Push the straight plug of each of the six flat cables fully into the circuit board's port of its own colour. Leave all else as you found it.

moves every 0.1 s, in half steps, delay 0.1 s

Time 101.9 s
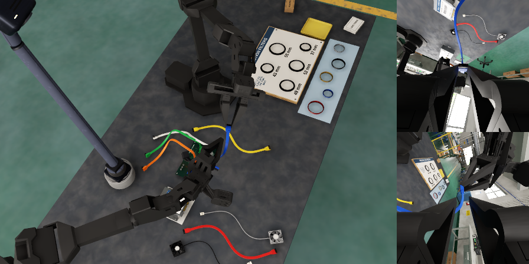C558 R497722380556506582525404490020 L501721391476569432596528494013

hold
hold
hold
hold
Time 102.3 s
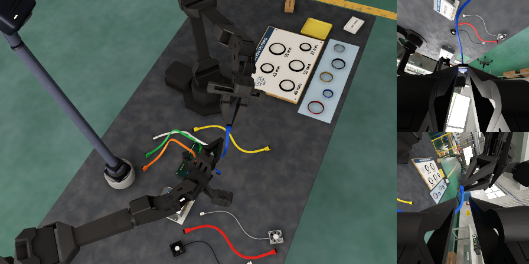C558 R497722380556506582525404490020 L501721391476569432596528494013

R503476514500498498500
R508476525498496500500
R512478532496494501500
R510478533494494499500
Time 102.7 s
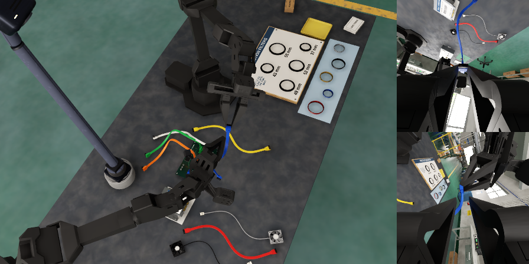C558 R499722382556508583527404491020 L501721391476569432596528494013

R508478525
R506476515
R502476508499498494500
hold
